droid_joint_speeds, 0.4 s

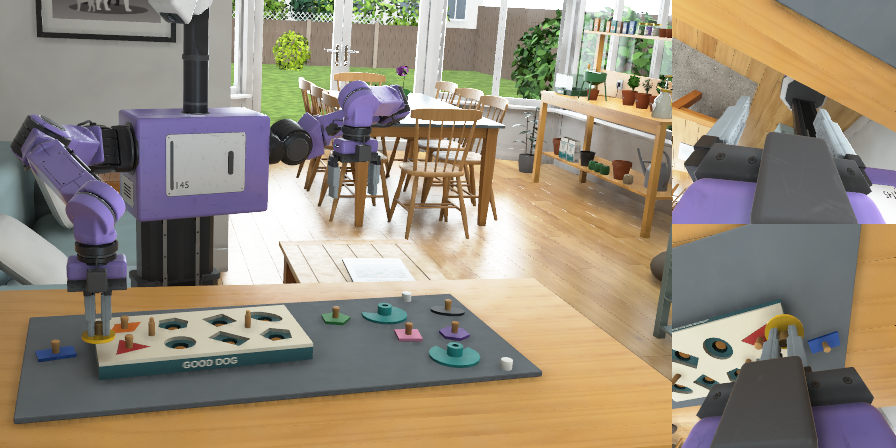R joints 109 37 51 55 -34 -94 51, 637 -376 98, 0 0 -100, -24 -97 0, 13. L joints 168 72 36 131 -23 -117 89, 350 280 228, 0 0 -100, 0 -100 0, 94. Torso joints 803. Base. Camera 1970 -671 658, -84 47 -26, 48 88 5

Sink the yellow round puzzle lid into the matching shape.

[0.02, -0.26, 0.07, 0.19, -0.03, 0.06, 0.22, 1.00, 0.00, -0.01, 0.00, 0.00, 0.00, 0.01, 0.00, 0.00, 0.001, 0.000, 0.000, 0.000]
